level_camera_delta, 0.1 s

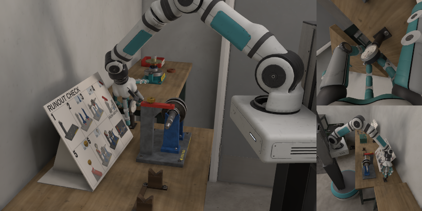R -99 542 1529, 22 82 53, -93 0 38, 46, tips 0 -31 147, 113 -37 129, 18 25 147, -18 25 147, -113 -36 129. Base. Camera 657, 1 34 94, 100 -3 0

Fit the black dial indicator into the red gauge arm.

R501510503501500500491t500505500i500501500m497496500r503496500l500500500
